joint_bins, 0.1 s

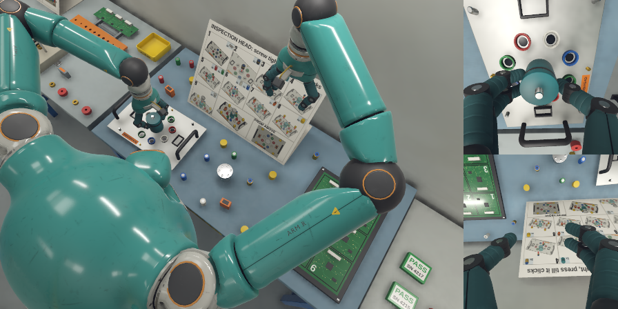R joints 110 54 -70 85 109 -104 -32, 471 -143 321, 0 0 -100, 0 100 0, 66, tips 0 -42 146, 12 41 147, -12 41 146. L joints 83 76 -83 135 -95 75 -109, 313 222 65, 0 0 -100, -100 10 0, 38, tips 0 27 144, 12 -28 146, -12 -28 146. Torso joints 486. Base. Camera 36 -278 897, 36 24 -90, 59 -81 2

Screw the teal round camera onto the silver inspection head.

128 128 128 129 128 128 128 133 128 128 128 128 128 128 128 128 128 128 128 128 128 128 128 128 47 128 128 128 128 128 128 128 128 128 128 128 128 128
